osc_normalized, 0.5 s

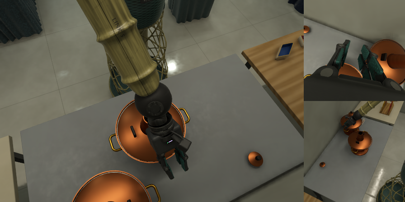R 872 -210 310, 60 4 -80, 5 -100 -1, 35. Base. Camera 906 -309 882, -39 20 -90, 42 91 2

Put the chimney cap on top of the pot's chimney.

[0.165, 0.667, -0.337, 0.003, -0.008, 0.161, 0.13, 0.000, 0.000, 0.000]
